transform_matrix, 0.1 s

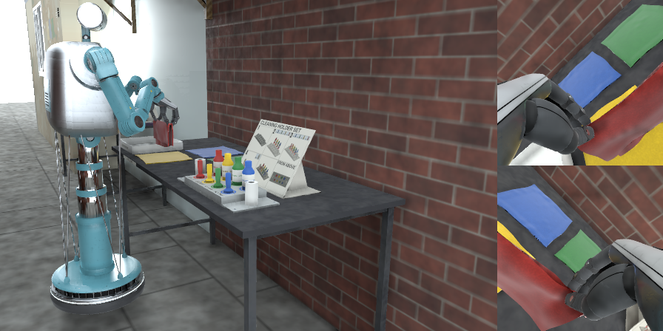R 392 -102 225, 0 0 -100, 100 1 0, 2, tips 17 40 123, 22 58 125, 4 57 125. L 391 98 225, 0 0 -100, -100 0 0, 1, tips 16 -42 122, 20 -58 125, 4 -56 124. Base. Camera -440 -2320 532, 49 84 -22, 86 -51 0
right matrix: -0.010 1.000 0.002 0.392 1.000 0.010 0.002 -0.102 0.002 0.002 -1.000 0.225; gripper: 0.002; thumb: 0.017 0.040 0.123; index: 0.022 0.058 0.125; middle: 0.004 0.057 0.125
left matrix: 0.004 -1.000 0.001 0.391 -1.000 -0.004 -0.001 0.098 0.001 -0.001 -1.000 0.225; gripper: 0.001; thumb: 0.016 -0.042 0.122; index: 0.020 -0.058 0.125; middle: 0.004 -0.056 0.124
base: 0.000 0.000 0.000

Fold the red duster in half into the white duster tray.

right matrix: -0.010 1.000 0.002 0.392 1.000 0.010 0.000 -0.101 0.000 0.002 -1.000 0.225; gripper: 0.000; thumb: 0.018 0.061 0.114; index: 0.020 0.040 0.118; middle: 0.004 0.049 0.121
left matrix: 0.005 -1.000 0.001 0.390 -1.000 -0.005 -0.002 0.099 0.002 -0.001 -1.000 0.225; gripper: 0.000; thumb: 0.018 -0.062 0.113; index: 0.020 -0.041 0.118; middle: 0.004 -0.051 0.122
base: -0.004 0.061 0.000
